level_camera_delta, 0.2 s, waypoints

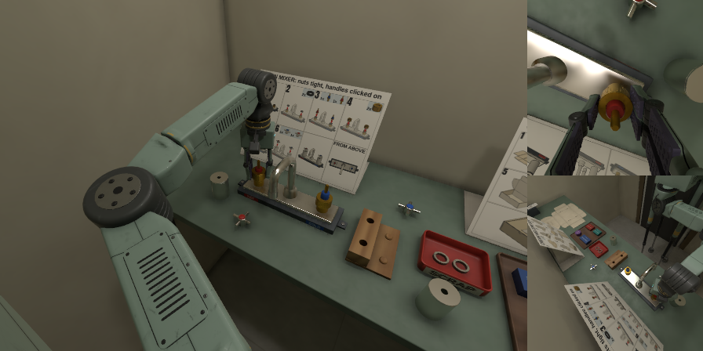R -14 445 559, 0 100 0, -99 0 10, 39. Base. Head 31 40. Camera 523, 0 64 77, 100 0 0

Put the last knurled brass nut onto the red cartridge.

R500500500500500500515 B500500500
